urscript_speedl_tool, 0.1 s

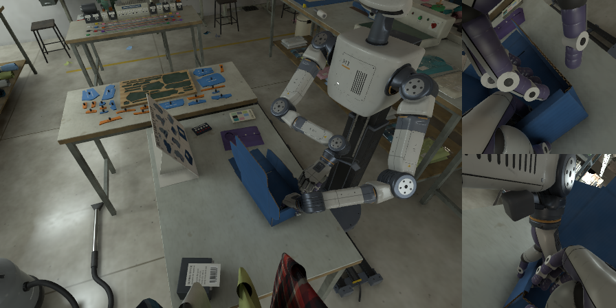R 299 916 674, -11 98 -14, -82 -17 -54, 28, tips 15 25 124, 21 68 126, 4 68 125, -13 68 121, -27 71 109. L 234 995 630, 3 100 -6, 40 -7 -91, 5, tips 16 -38 124, 20 -58 125, 4 -58 124, -12 -57 121, -27 -56 109. Base. Camera 1799, -3 71 70, 100 4 0

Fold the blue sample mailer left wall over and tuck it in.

speedl(in_tool([-0.003, -0.008, 0.055, 0.00, 0.00, 0.00]), a=5) # right
rq_move(180) # right
set_thumb([0.000, 0.000, 0.000]) # right
set_index([0.000, 0.000, 0.000]) # right
set_middle([0.000, 0.000, 0.000]) # right
set_ring([0.000, 0.000, 0.000]) # right
set_little([0.000, 0.000, 0.000]) # right
speedl(in_tool([0.000, 0.000, 0.000, 0.00, 0.00, 0.00]), a=5) # left
rq_move(255) # left
set_thumb([0.000, 0.000, 0.000]) # left
set_index([0.000, 0.000, 0.000]) # left
set_middle([-0.001, -0.010, 0.009]) # left
set_ring([0.000, 0.000, 0.000]) # left
set_little([0.000, 0.000, 0.000]) # left
set_base([0.000, 0.000, 0.00])
